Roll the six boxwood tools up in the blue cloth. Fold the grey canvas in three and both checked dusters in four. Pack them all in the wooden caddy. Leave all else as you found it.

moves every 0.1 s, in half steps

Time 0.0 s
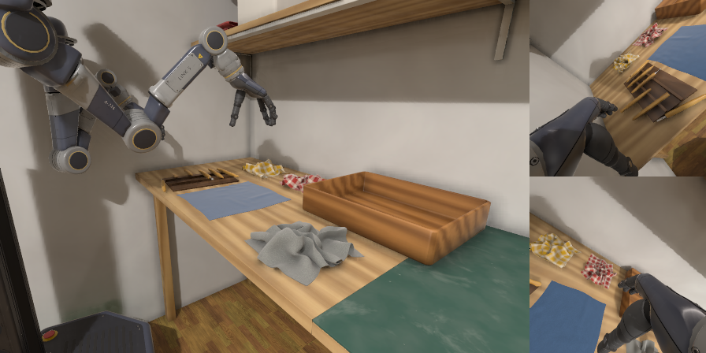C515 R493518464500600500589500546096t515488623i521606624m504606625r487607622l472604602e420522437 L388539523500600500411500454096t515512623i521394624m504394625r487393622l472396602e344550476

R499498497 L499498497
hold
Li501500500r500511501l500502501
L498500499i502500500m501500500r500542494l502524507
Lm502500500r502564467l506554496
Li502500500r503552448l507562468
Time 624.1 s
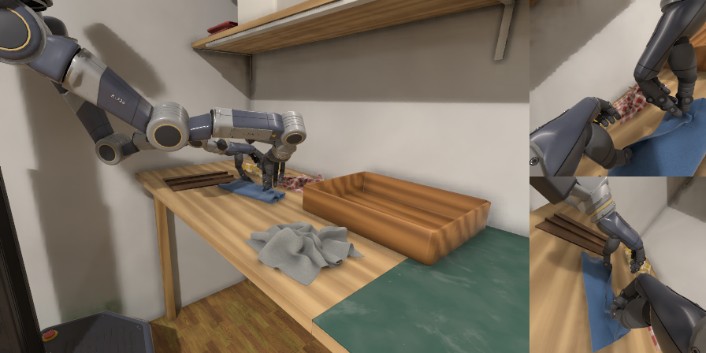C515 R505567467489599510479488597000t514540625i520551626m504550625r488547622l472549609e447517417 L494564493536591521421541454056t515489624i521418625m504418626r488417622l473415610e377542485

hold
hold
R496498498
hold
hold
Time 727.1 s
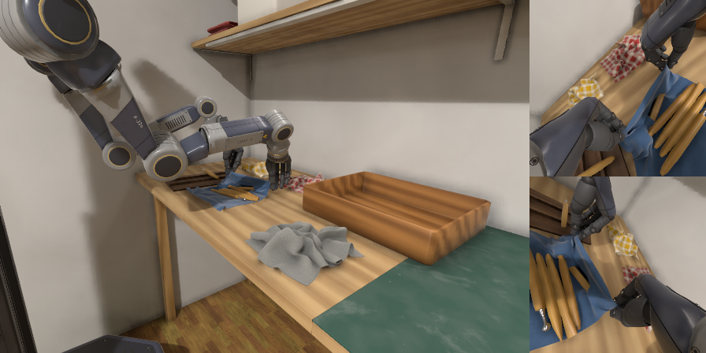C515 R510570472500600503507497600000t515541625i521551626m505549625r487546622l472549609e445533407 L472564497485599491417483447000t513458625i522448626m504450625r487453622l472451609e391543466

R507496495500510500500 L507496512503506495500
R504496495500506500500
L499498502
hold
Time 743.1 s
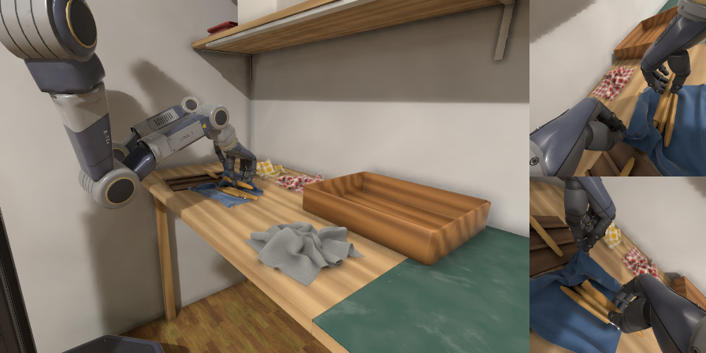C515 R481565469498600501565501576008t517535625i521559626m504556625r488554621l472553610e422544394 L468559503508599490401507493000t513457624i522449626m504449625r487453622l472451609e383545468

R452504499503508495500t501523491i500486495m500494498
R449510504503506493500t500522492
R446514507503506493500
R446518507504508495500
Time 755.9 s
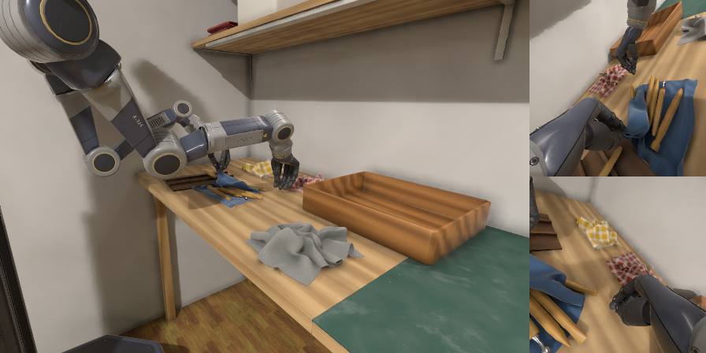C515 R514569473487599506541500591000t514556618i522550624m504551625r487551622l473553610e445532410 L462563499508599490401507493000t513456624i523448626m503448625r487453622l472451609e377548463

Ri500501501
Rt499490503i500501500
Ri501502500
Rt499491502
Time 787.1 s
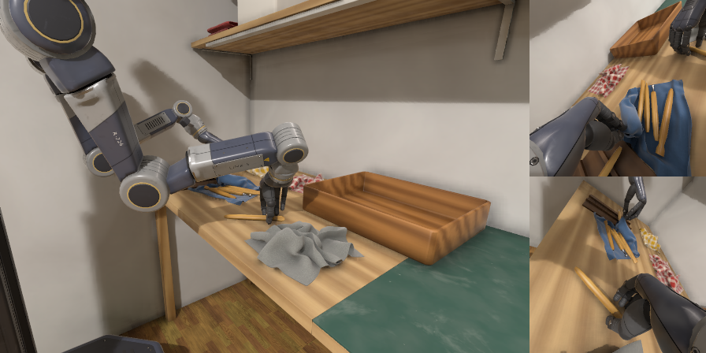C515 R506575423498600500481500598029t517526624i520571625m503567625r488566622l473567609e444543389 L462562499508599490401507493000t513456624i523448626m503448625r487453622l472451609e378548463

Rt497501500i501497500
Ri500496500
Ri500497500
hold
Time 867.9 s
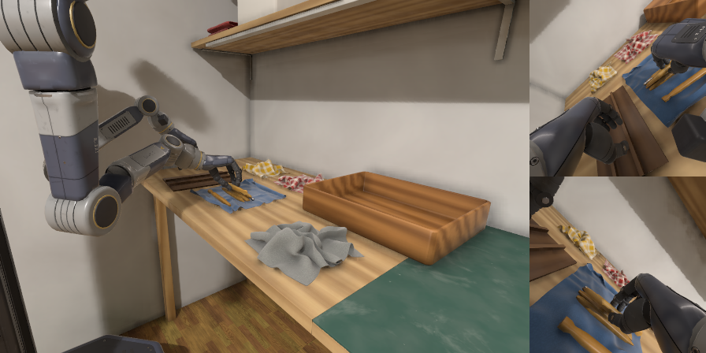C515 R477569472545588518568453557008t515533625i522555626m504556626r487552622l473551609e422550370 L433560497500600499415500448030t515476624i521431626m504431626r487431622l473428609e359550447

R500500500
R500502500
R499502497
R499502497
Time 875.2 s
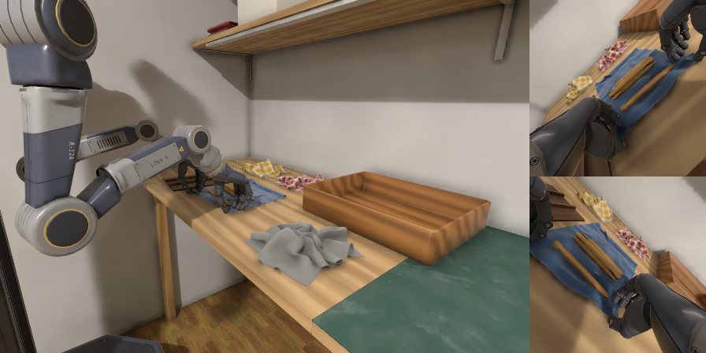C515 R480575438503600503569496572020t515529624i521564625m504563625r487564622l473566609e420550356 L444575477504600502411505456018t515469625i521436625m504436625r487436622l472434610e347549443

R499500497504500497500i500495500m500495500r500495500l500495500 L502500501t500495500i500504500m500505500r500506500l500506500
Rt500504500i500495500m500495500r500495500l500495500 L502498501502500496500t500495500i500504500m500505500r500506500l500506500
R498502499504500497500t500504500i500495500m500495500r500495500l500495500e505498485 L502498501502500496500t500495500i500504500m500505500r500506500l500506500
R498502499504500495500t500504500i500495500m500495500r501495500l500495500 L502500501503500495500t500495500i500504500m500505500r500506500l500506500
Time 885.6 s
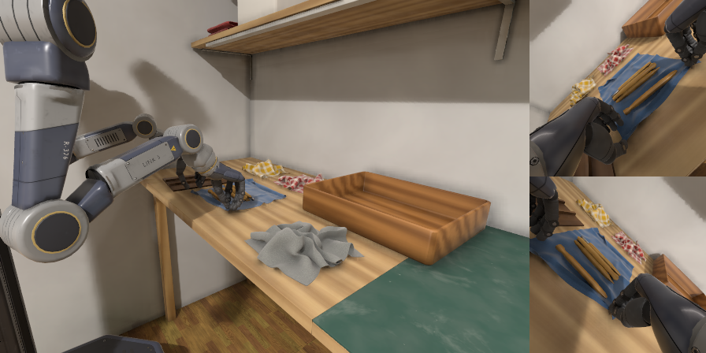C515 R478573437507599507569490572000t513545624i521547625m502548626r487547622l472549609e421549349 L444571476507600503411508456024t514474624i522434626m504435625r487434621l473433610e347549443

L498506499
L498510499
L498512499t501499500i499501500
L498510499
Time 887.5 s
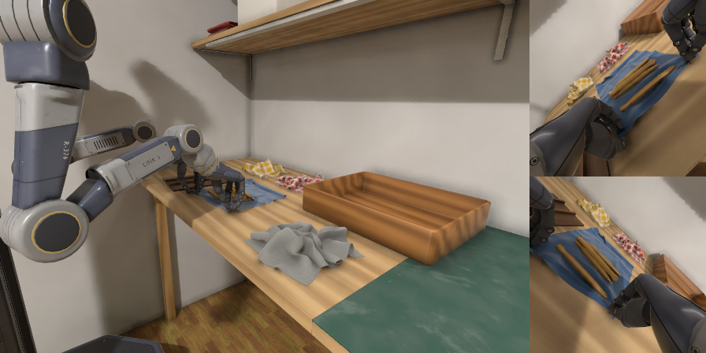C515 R478573437507599507569490572000t513545624i521547625m502548626r487547622l472549609e421549349 L443575476507600503411508456014t515468624i521439625m504439625r487438621l473438610e345548442

L495500497t500496500i500505500m500506500r500505500l500506499
L495500497t500496500i500505500m500505500r500505500l500506500
L495500497501500498500t500496500i500506500m500506500r500505500
L495500497t500496500i500506500m500506500r500505500l500505500
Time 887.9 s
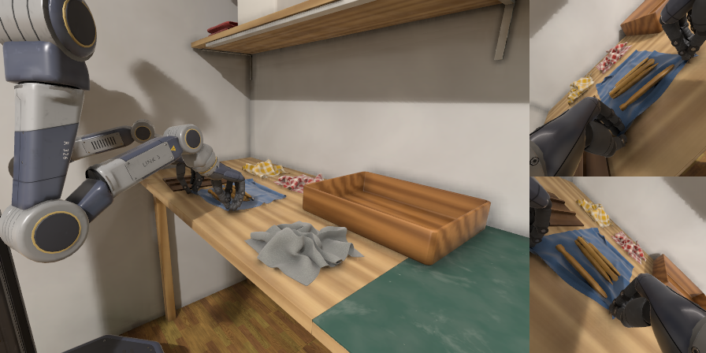C515 R478573437507599507569490572000t513545624i521547625m502548626r487547622l472549609e421549349 L442575476508600503411508456004t516464624i521445626m504445626r487444621l472444609e344548441

L495500496501500498500t500496500i500506500m500506500r500505500l500506500
Lt499496500i500506499m501506500r500505500l500506500
L496500498t500495500i500506498m501505499r501505500
Lt500494500r501505500
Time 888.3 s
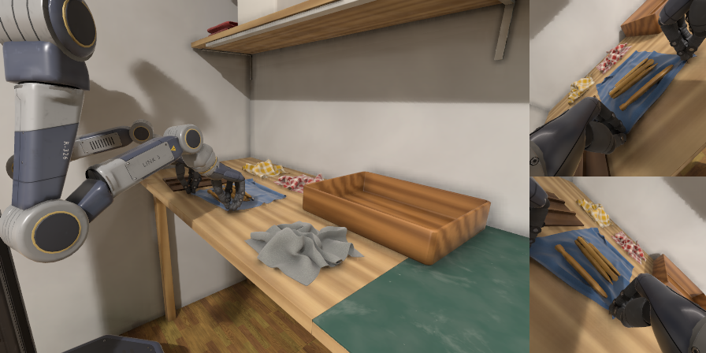C515 R478573437507599507569490572000t513545624i521547625m502548626r487547622l472549609e421549349 L442575475508600504411509456000t515462625i521449626m504451626r487450622l472451609e343548441

L498500499t500495499i500503499m500501499
Lt501487495i499508497m500504498
Lt502477490i498515494m500508496
Lt504470485i498518492m501510495
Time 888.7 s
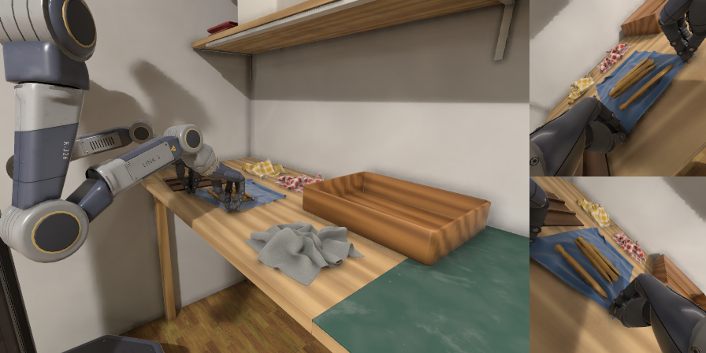C515 R478573437507599507569490572000t513545624i521547625m502548626r487547622l472549609e421549349 L442575475508600504411509456000t513460625i519448626m504453625r488453622l472451609e343548441

hold
Li500519492
Li498518492
hold
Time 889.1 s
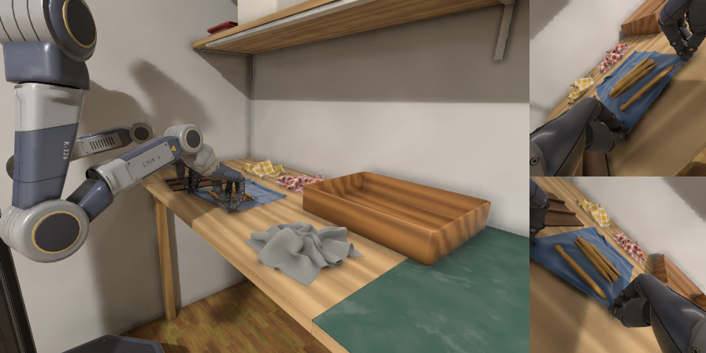C515 R478573437507599507569490572000t513545624i521547625m502548626r487547622l472549609e421549349 L442575475508600504411509456000t514458624i522451625m506452626r488453622l472451609e343548441

L498498499t504473487
L499492502
L501488503
L503488504
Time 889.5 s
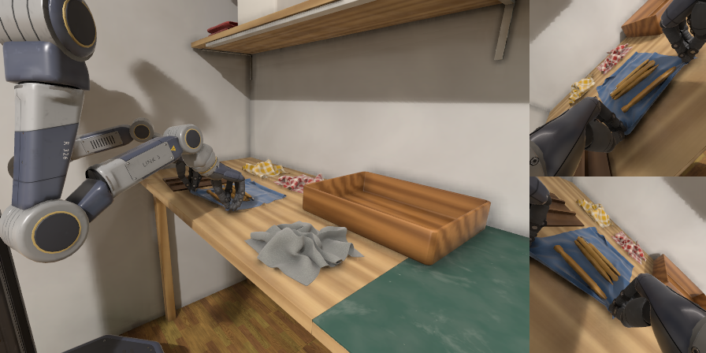C515 R478573437507599507569490572000t513545624i521547625m502548626r487547622l472549609e421549349 L442574476508600504411509456000t514456623i523451625m506450627r488453622l472451609e343548441

L502490501
hold
hold
hold
R500498500 L500494500
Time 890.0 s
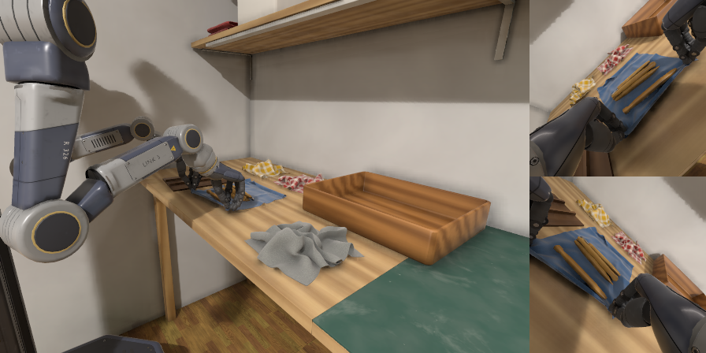C515 R478573437507599507569490572000t513545624i521547625m502548626r487547622l472549609e421549349 L443572476508600504411509456000t514456623i523451625m506450627r488453622l472451609e344548442

R500494500 L501490503
R502492501 L503488504501500498500
R502492501 L503486504
R502492501 L504484502
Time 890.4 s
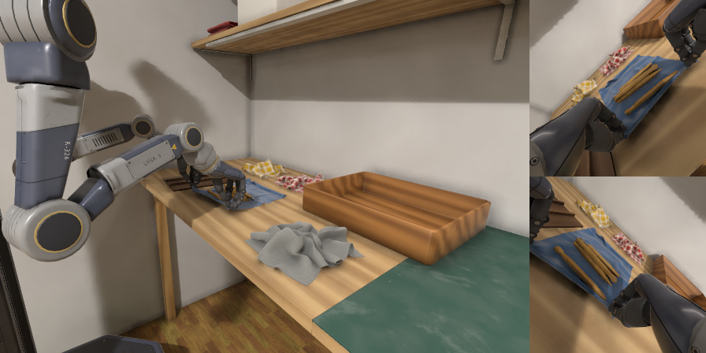C515 R479571437507599507569490572000t513545624i521547625m502548626r487547622l472549609e421549350 L444570477509600504411510456000t514456623i523451625m506450627r488453622l472451609e346548442

R504490502 L505482503
R504490502 L505482504
R504490502 L505484504501500498500
R504490502501500498500 L506486505
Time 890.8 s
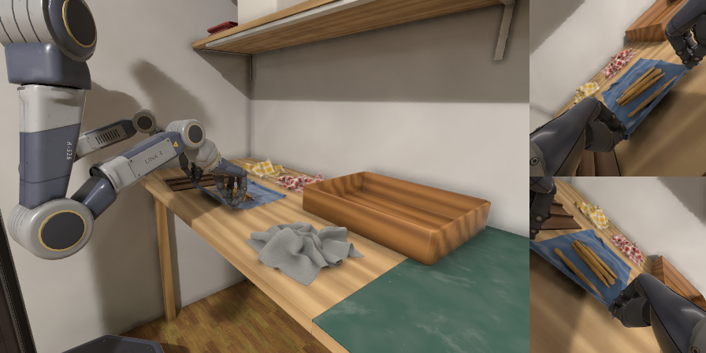C515 R480569438507599507569490572000t513545624i521547625m502548626r487547622l472549609e421550353 L445567478509599504411510456000t514456623i523451625m506450627r488453622l472451609e348549443

R503490504 L508486506
R505492504501500498500 L510486507501500498500
R507492503 L510484507
R508490506503500499500 L509484509501500498500
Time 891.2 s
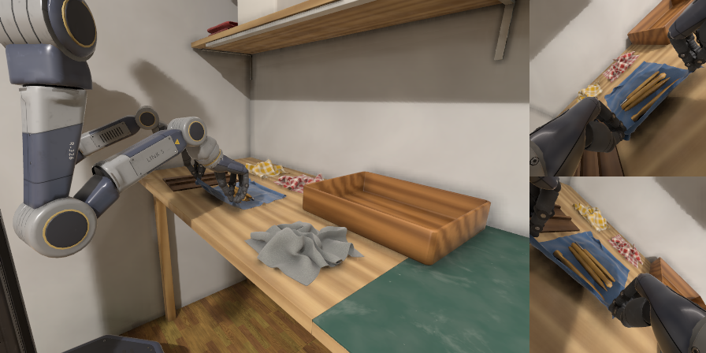C515 R481568438508599508569489572000t513545624i521547625m502548626r487547622l472549609e421550355 L447564479510599505411511456000t514456623i523451625m506450627r488453622l472451609e352550445

R508490506504500497500 L511486510
R506492505 L511488510502500496500
R505492504 L510488507
R504492502501500498500 L508488506
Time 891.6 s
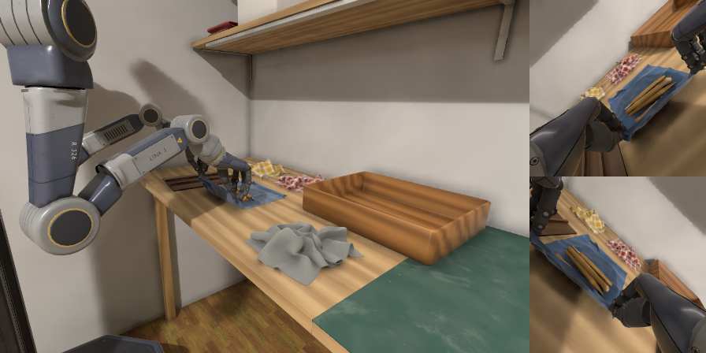C515 R483566440509599509569487572000t513545624i521547624m502548626r487547622l472549609e421550357 L450561482512599505411513456000t514456623i523451625m506450627r488453622l472451609e355550446

R504494502 L505492504
L501496503
hold
hold
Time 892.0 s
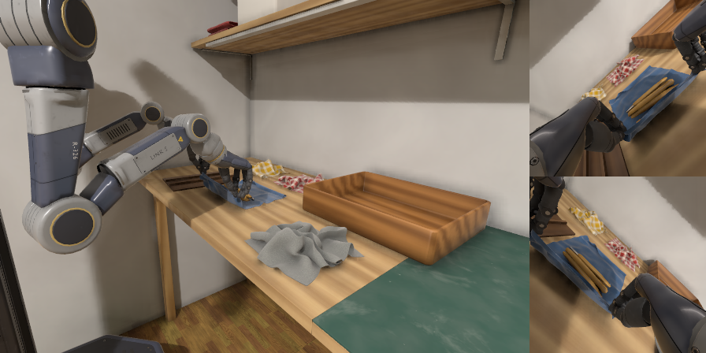C515 R483565441510599510569486571000t513545624i521547624m502548626r487547622l472549609e421550358 L451560482512599505411513456000t514456623i523451625m506450627r488453622l472451609e357550447

hold
R500498500501500498500 L502496501501500498500
R504496502 L505494503
R505494503503500499500 L506492505503500499500
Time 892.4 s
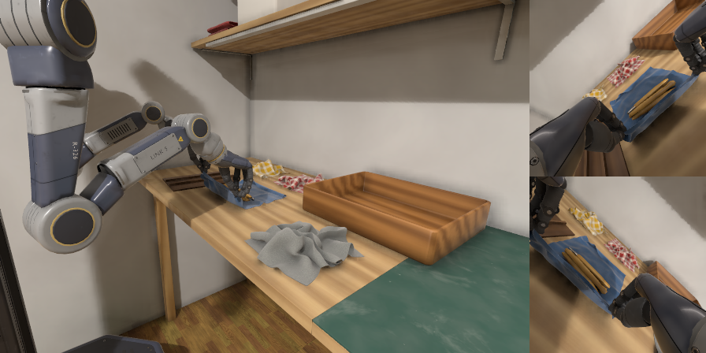C515 R484565441510599510568486571000t513545624i521547624m502548626r487547622l472549609e421550358 L452559483513599506411514456000t514456623i523451625m506450627r488453622l472451609e358550447

R505492504 L508492506
R505492504501500498500 L510490507501500498500
R505492503501500498500 L510490507502500496500
R505492503 L508490506
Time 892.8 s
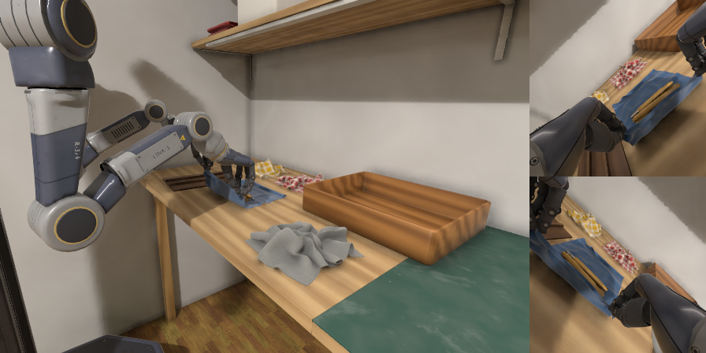C515 R485563442511599511568484571000t513545624i521547624m502548626r487547622l472549609e421550360 L454557485514599507412516456000t514456623i523451625m506450627r488453622l472451609e360551449

R505494503502500496500 L506490505501500498500
R505496503 L506492505
R502496501 L505494504501500498500
R500496500
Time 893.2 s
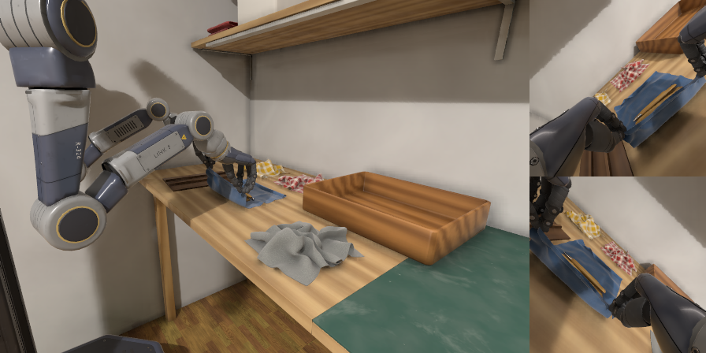C515 R486563443512599512568483571000t513545624i521547624m502548626r487547622l472549609e421550361 L456556486515599508412517456000t514456623i523451625m506450627r488453622l472451609e362551450

hold
R500498500502500501500
hold
hold
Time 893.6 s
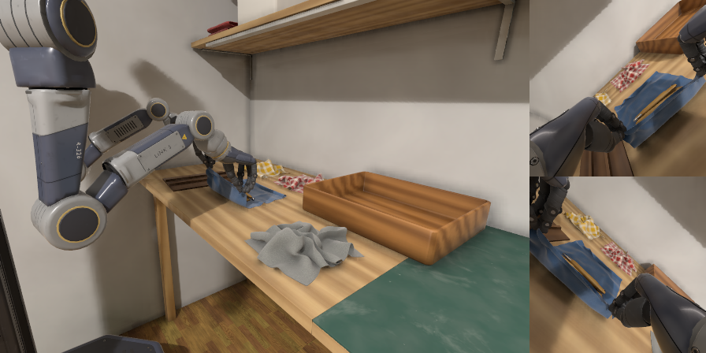C515 R487562443512598513568483571000t513545624i521547624m502548626r487547622l472549609e421550362 L456556486515599508412517456000t514456623i523451625m506450627r488453622l472451609e362551450

hold
L500496500
R500496500501500498500 L504494502
R504494502 L505494504501500498500
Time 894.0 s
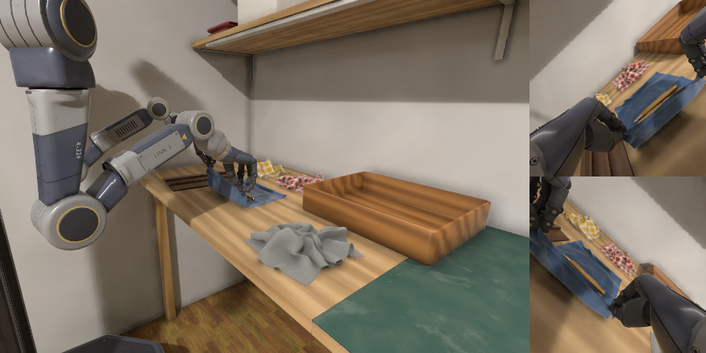C515 R487562443512598513568482571000t513545624i521547624m502548626r487547622l472549609e421550362 L456555486515599508412517456000t514456623i523451625m506450627r488453622l472451609e363551450

R505494503501500498500 L505494504
R505494503 L506492505501500498500
R504494502501500498500t506524488 L506492505
R503494504 L506492505501500498500
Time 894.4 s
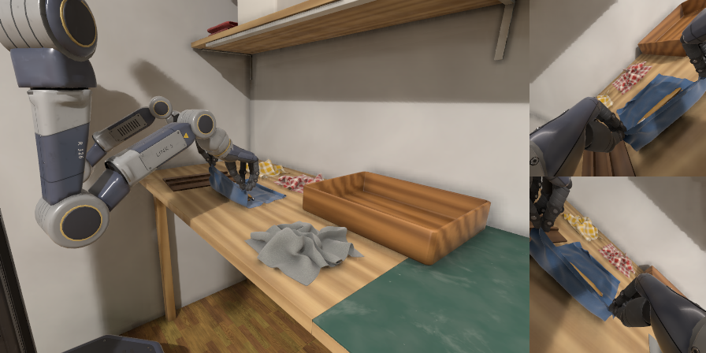C515 R488561444513598514568481571000t512547623i521547625m501550627r487547622l472549609e421551363 L458554487516598508412518456000t514456623i523451625m506450627r488453622l472451609e365551451

R505492504503500499500 L506492505502500496500
R505492503 L506492505
R504494502501500498500 L505492504
R502496501 L504494502501500498500
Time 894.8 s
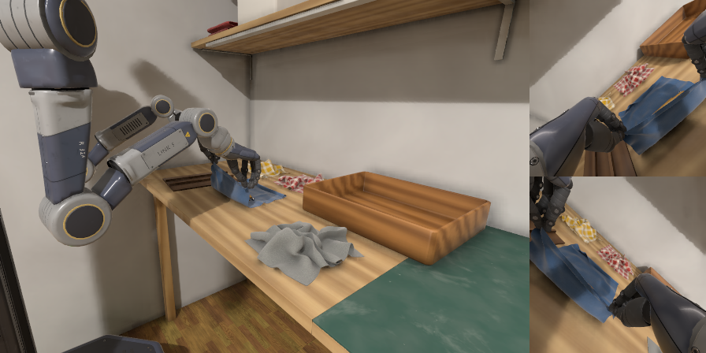C515 R489560445514598515568480571000t512547623i521547625m501550627r487547622l472549609e421551365 L460553489518598509412520456000t514456623i523451625m506450627r488453622l472451609e366550452

R502496501501500498500 L504496502
R500498500
hold
L498498499
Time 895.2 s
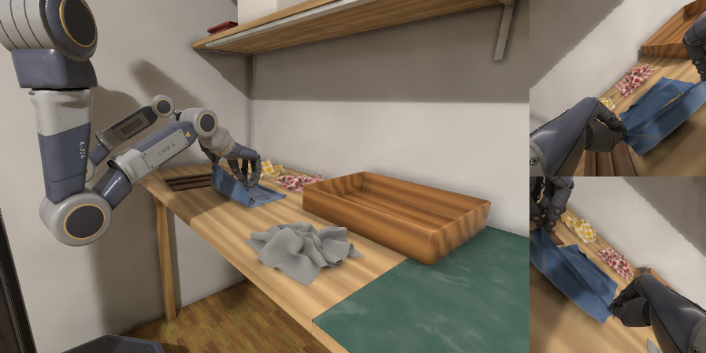C515 R490559445515598515568479571000t512547623i521547625m501550627r487547622l472549609e421551365 L460552489518598509412521457000t514456623i523451625m506450627r488453622l472451609e367550452

hold
hold
R502500501 L502500501
R505500503503500499500 L503502504501500498500
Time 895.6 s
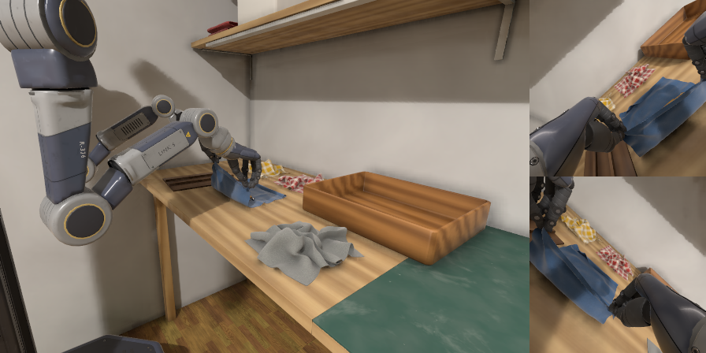C515 R490559446515598515568479571000t512547623i521547625m501550627r487547622l472549609e421551366 L461552489519598509412521457000t514456623i523451625m506450627r488453622l472451609e367550452

R507500503 L506502505502500496500
R507502503502500496500 L506502505502500496500
R506502505502500496500 L508504506502500496500
R508502506504500497500 L510504507502500496500
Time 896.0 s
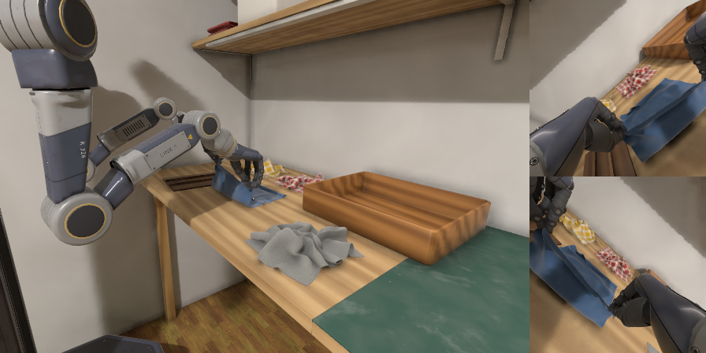C515 R492560447516597517567476570000t512547623i521547625m501550627r487547622l472549609e421551366 L463553491521597510413523457000t514456623i523451625m506450627r488453622l472451609e367550452

R508502506504500497500 L510506507502500496500
R508504506504500497500 L512508508502500496500
R508506506504500497500 L514510509503500495500
R509506504504500497500 L513510511503500495500
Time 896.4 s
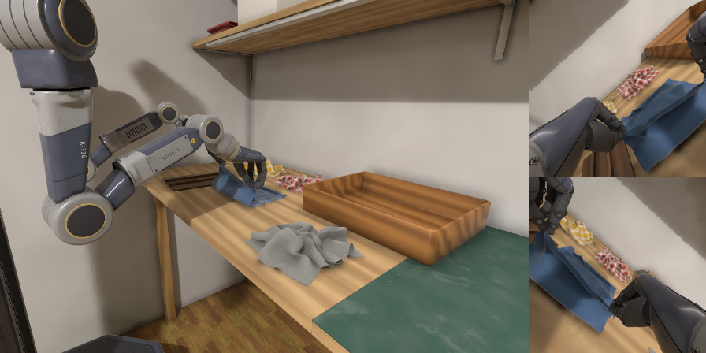C515 R494561448518597519567474570000t512547623i521547625m501550627r487547622l472549609e422551366 L466555493524596512414526457000t514456623i523451625m506450627r488453622l472451609e367550452

R508508506504500495500 L513512511502500496500
R508508506504500495500 L514512509503500495500
R508508506504500497500 L512512508503500495500
R507510503504502497500 L510516507502500496500
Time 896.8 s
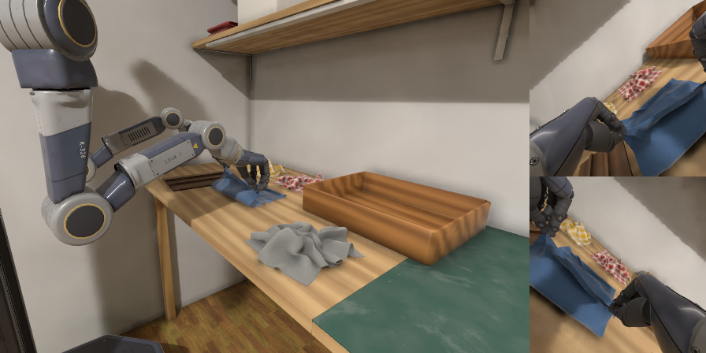C515 R497563450521595522566470569000t512547623i521547625m501550627r487547622l472549609e421551366 L469559496527595513414530458000t514456623i523451625m506450627r488453622l472451609e367550452

R507510503504500495500 L510514507503500495500
R505510504 L510514507503500495500
R505510503502500496500 L508516506502500496500
R504508502504500495500 L506516505502500496500
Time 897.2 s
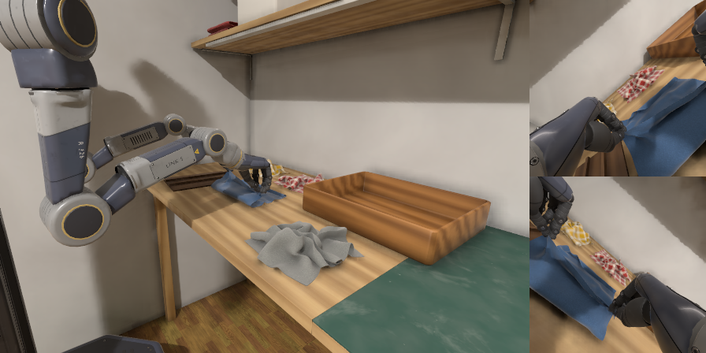C515 R498566451523594524565466568000t512547623i521547625m501550627r487547622l472549609e421551365 L472562497530594514415533458000t514456623i523451625m506450627r488453622l472451609e367550452

R502510501 L505514504503500495500
R502510501504500497500 L503516504
R502508501 L501516503502500496500
R500508500502500496500 L502516501502500496500
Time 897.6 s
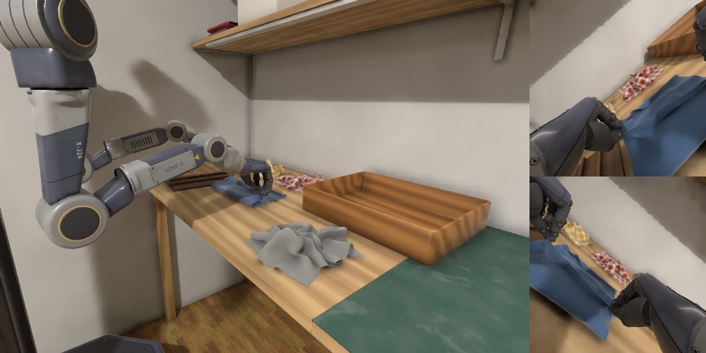C515 R499568452525593526564464567000t512547623i521547625m501550627r487547622l472549609e421551363 L473566498533593516416536459000t513453622i522451625m506450627r488453622l472451609e365550451

R500506500 L502512501
R500506500503502499500 L502508501501500498500
L500504500t505478489
hold
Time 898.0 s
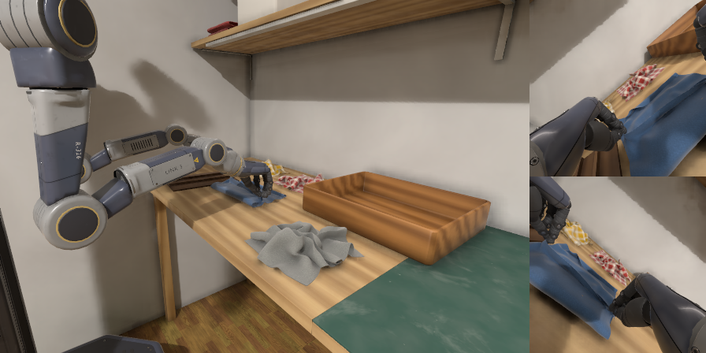C515 R499569452526593527565463566000t512547623i521547625m501550627r487547622l472549609e421550362 L473568498533593516417537459000t513451621i522454624m506448628r488453622l472451609e365551451

Lm499513493
hold
hold
hold
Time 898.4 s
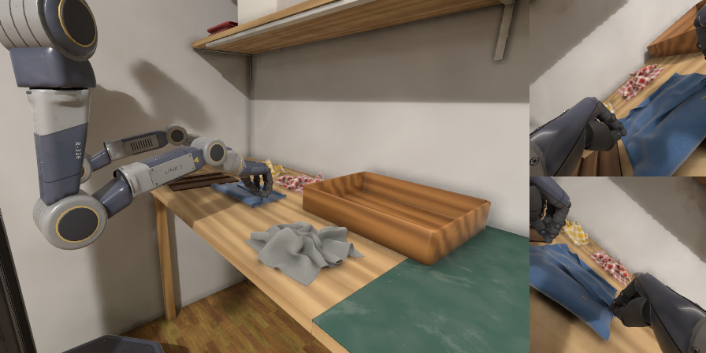C515 R499569452526593527565462566000t512547623i521547624m501550627r487547622l472549609e421550362 L473568499533593516417537459000t512451622i522455624m505448628r488453622l472451609e365551451

Lt503502501i499497501m499504497r500496500l500496500
hold
hold
Lt505492497i499505498m500507496
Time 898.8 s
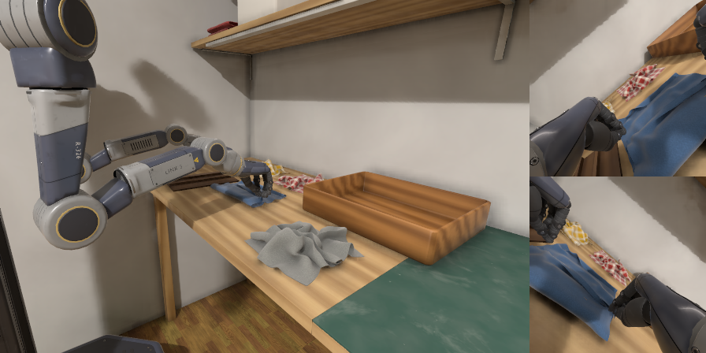C515 R499569452526593527565462566000t512547623i521547624m501550627r487547622l472549609e421550362 L473568498533593516417537459000t512452622i521453625m504447627r488449622l472447609e365551451

Lt504498499i500502499m500505497
Lt503504501i501498501m500503498
Lt502505501
Lt502504501
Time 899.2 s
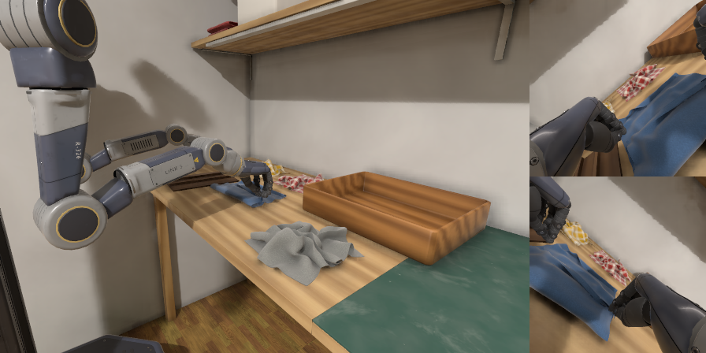C515 R499569452526593527565462566000t512547623i521547624m501550627r487547622l472549609e421550362 L473568498533593516417537459000t512453621i522453625m503447627r488449622l472447609e365551451

Li501498501
Lm500502499
Lt501503501
Li501497501
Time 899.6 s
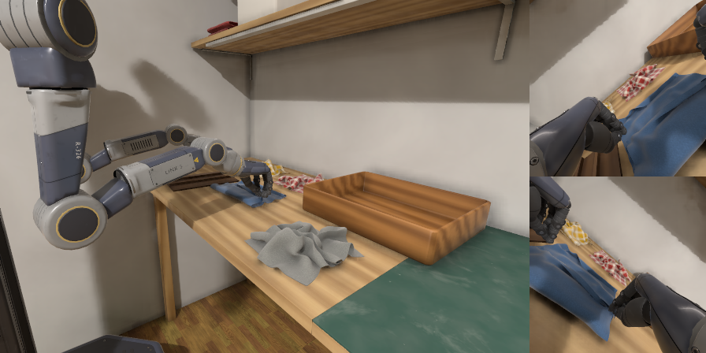C515 R499569452526593527565462566000t512547623i521547624m501550627r487547622l472549609e421550362 L473568498533593516417537459000t512453621i522453625m503447627r488449622l472447609e365551451

Lt501504500
hold
Li501497501
R498500499 L501498503499500502500t501504501i502495501m500501499
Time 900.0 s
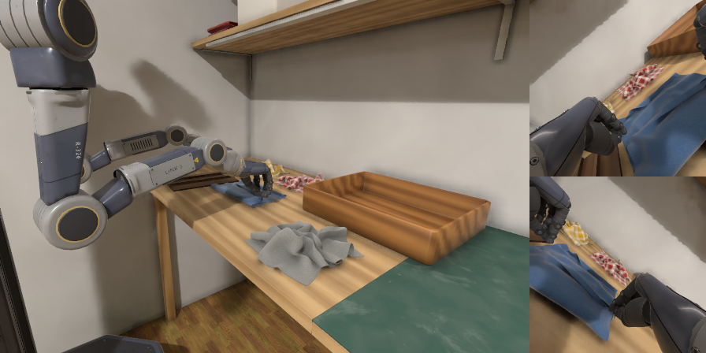C515 R499569452526593527565462566000t512547623i521547624m501550627r487547622l472549609e421550362 L473568498533593516417537459000t512454620i523453625m503448626r488449622l472447609e365551451

R496504498 L505494512497500505500t500508502i502492503m500497500r499497500l500497500
R496506498 L509492518496500509500t500513502i502487503m499491501r499492500l499493500
R497506496 L510492516495500511500t500514502i502489501m499490501r500492500l500492500
R497506496 L507492512497500507500i500491501m500494500r500493500l500494500
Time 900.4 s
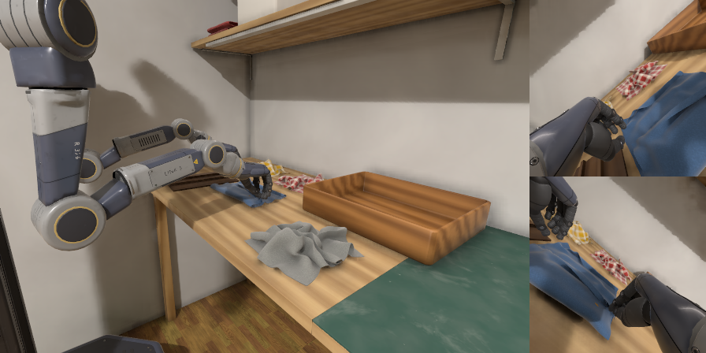C515 R499570452526593527565462566000t512547623i521547624m501550627r487547622l472549609e421550361 L475567502528595513415531458009t512465622i525442627m503441627r487443621l472441609e370550454

L504494506498500504500t501503501i499495500m501498499l501496500
Lt502500501i498498499
hold
R498498499 Li498501499
Lt501499501
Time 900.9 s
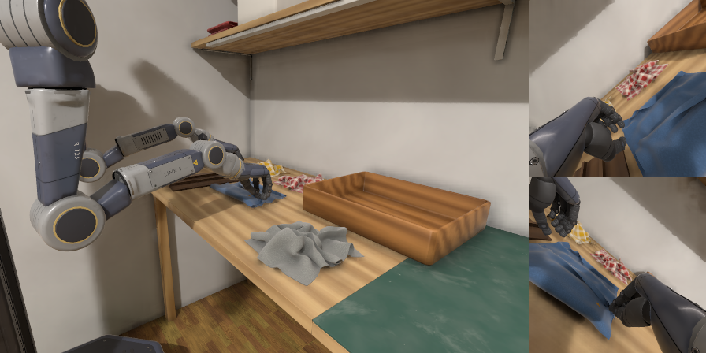C515 R499571452526593527565462566000t512547623i521547624m501550627r487547622l472549609e421550361 L475566502526596512414529458014t513468623i522439626m503439626r487439622l473437609e372550455

L498498499t501503501i499496500m500496500r500496500l500496500
Rt505517492i498491496m503493496r500503500l499503500 L499498502t501505501i500494500m500495500r500494500l500494500
R500498500t504500498i500504500m502504498r500511501l498511501 L500496504499500502500i499495499m501496499
R502498501t503485502i501513502m502513500r500514500l499518501 L504496506498500504500
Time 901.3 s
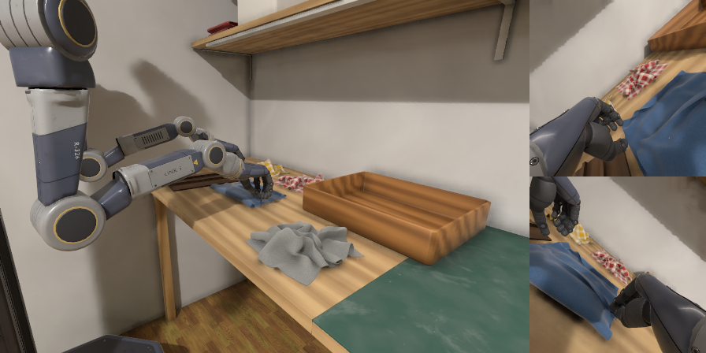C515 R499571452526593527565462566000t512546622i521550625m503552626r487554622l471555610e421550361 L476566503525596512414528458023t514472624i521434625m504434625r487434622l473432609e373550456

R502498501t503482502i500515501m501512500r501510500l500514500 L505494507497500505500
R502498501i500513500m501511499r500508499l501506499 L505494509497500505500
R502496501m501505499r500505500l501502499 L503494508497500505500
R502496501t500498500m500502499 L503494508
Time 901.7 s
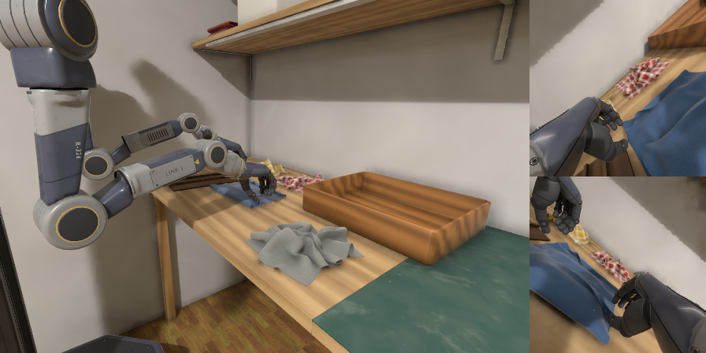C515 R499570452526593527565462566020t515529625i521564625m504565625r487564622l472566609e421550362 L477565505521597510413523457024t514473624i521433625m504434625r487433622l473431609e377549458

R502498501 L503494508498500504500
R502498501 L504496506498500504500
L503496504498500504500
L501498503
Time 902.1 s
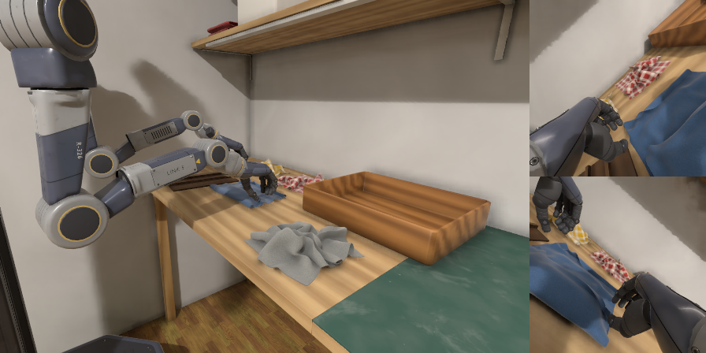C515 R500570453526593527565462566020t515529624i521564625m504565625r487565622l472566609e421551363 L478564506519598509412521457024t514473624i521433625m504434625r487433622l473431609e379548460

hold
hold
R502488501 L503494504498500504500t501502500i500499500m500498500r500499500l500498500
R504478500 L506492510497500505500
